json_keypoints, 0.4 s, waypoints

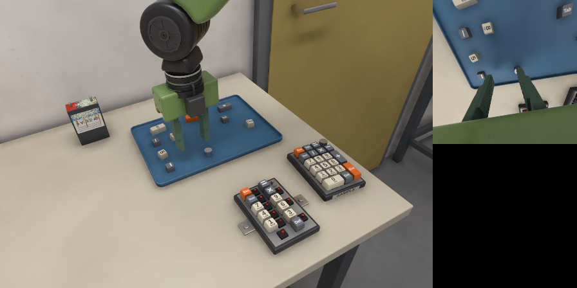R 857 -13 46, -1 0 -100, -69 -73 0, 45. Base. Camera 655 434 452, 24 -72 -65, -96 -28 -5
{"arm": {"points": [858.0, -13.4, 165.9, 879.8, 10.7, 45.9, 834.8, -36.8, 45.9]}, "base": [0.0, 0.0, 0.000]}

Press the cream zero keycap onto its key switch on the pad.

{"arm": {"points": [953.0, -70.2, 158.9, 975.2, -45.6, 39.0, 931.0, -93.9, 38.8]}, "base": [0.1, 0.0, 0.000]}
